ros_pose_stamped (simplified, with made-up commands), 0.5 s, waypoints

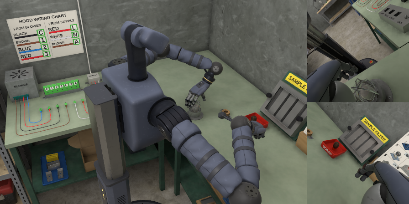R 452 -263 1021, 19 4 -98, 96 20 19, 70, tips 15 4 124, 24 89 126, 6 89 125, -10 40 66, -21 39 60. L 484 171 955, 1 1 -100, 99 -11 1, 96, tips 15 10 124, 21 -104 125, 4 -101 126, -13 -99 122, -27 -97 106. Base. Camera -384 -891 1911, 40 71 -57, 86 -51 -3
right_pose: {position: {x: 0.4517, y: -0.2628, z: 1.0209}, orientation: {x: 0.628, y: 0.772, z: 0.076, w: 0.059}}
right_gripper: {position: 0.0701}
right_thumb: {thumb_x: 0.0151, thumb_y: 0.0039, thumb_z: 0.1244}
right_index: {index_x: 0.0241, index_y: 0.0890, index_z: 0.1255}
right_middle: {middle_x: 0.0059, middle_y: 0.0890, middle_z: 0.1252}
right_ring: {ring_x: -0.0097, ring_y: 0.0401, ring_z: 0.0658}
right_little: {little_x: -0.0211, little_y: 0.0390, little_z: 0.0595}
left_pose: {position: {x: 0.4837, y: 0.1710, z: 0.9552}, orientation: {x: 0.745, y: 0.667, z: 0.004, w: 0.000}}
left_gripper: {position: 0.0960}
left_thumb: {thumb_x: 0.0154, thumb_y: 0.0101, thumb_z: 0.1237}
left_index: {index_x: 0.0210, index_y: -0.1037, index_z: 0.1249}
left_middle: {middle_x: 0.0038, middle_y: -0.1013, middle_z: 0.1256}
left_ring: {ring_x: -0.0128, ring_y: -0.0990, ring_z: 0.1221}
left_little: {little_x: -0.0273, little_y: -0.0969, little_z: 0.1061}
base: {forward: 0.0000, left: 0.0000, turn_left: 0.000}

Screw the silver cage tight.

right_pose: {position: {x: 0.4520, y: -0.2621, z: 1.0210}, orientation: {x: 0.628, y: 0.772, z: 0.076, w: 0.060}}
right_gripper: {position: 0.0697}
right_thumb: {thumb_x: 0.0151, thumb_y: 0.0040, thumb_z: 0.1245}
right_index: {index_x: 0.0240, index_y: 0.0887, index_z: 0.1255}
right_middle: {middle_x: 0.0058, middle_y: 0.0888, middle_z: 0.1251}
right_ring: {ring_x: -0.0098, ring_y: 0.0403, ring_z: 0.0653}
right_little: {little_x: -0.0208, little_y: 0.0390, little_z: 0.0596}
left_pose: {position: {x: 0.4888, y: 0.1875, z: 1.0201}, orientation: {x: 0.476, y: 0.879, z: -0.006, w: 0.028}}
left_gripper: {position: 0.0902}
left_thumb: {thumb_x: 0.0150, thumb_y: 0.0066, thumb_z: 0.1244}
left_index: {index_x: 0.0207, index_y: -0.0992, index_z: 0.1257}
left_middle: {middle_x: 0.0041, middle_y: -0.1005, middle_z: 0.1257}
left_ring: {ring_x: -0.0128, ring_y: -0.0995, ring_z: 0.1219}
left_little: {little_x: -0.0275, little_y: -0.0993, little_z: 0.1055}
base: {forward: 0.0000, left: 0.0000, turn_left: -0.001}
